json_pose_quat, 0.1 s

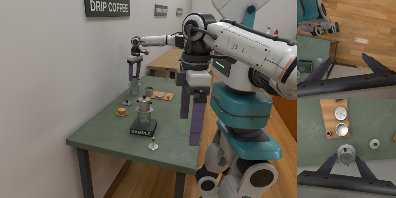R 539 -567 133, 7 -4 -100, 54 84 0, 76. L 339 345 278, 0 0 -100, 0 100 0, 128. Base. Camera 462 821 564, -2 -92 -40, -100 1 2
{"right": {"position": [0.539, -0.567, 0.133], "rotation": [0.038, 0.281, 0.959, -0.010], "gripper": 0.076}, "left": {"position": [0.339, 0.345, 0.278], "rotation": [0.001, -0.001, -1.000, -0.001], "gripper": 0.128}, "base": [0.000, 0.000, 0.000]}

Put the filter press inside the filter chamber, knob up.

{"right": {"position": [0.539, -0.564, 0.173]}}
